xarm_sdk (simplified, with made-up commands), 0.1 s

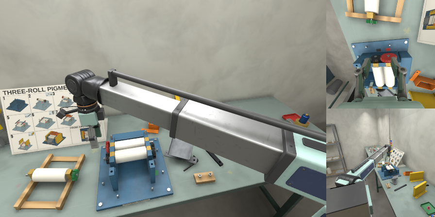R 718 -522 173, 0 11 -99, -7 -99 -11, 53. Base. Camera 577 -21 648, -18 -79 -58, -98 22 1
arm.set_servo_cartesian([718.2, -521.5, 173.4, -173.5, 0.4, -3.9])
arm.set_gripper_position(470)
base.move(0.0, 0.0, 0.0)

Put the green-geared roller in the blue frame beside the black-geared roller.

arm.set_servo_cartesian([781.7, -500.5, 156.2, -185.5, 0.0, -6.4])
arm.set_gripper_position(489)
base.move(0.2, 0.0, 0.0)
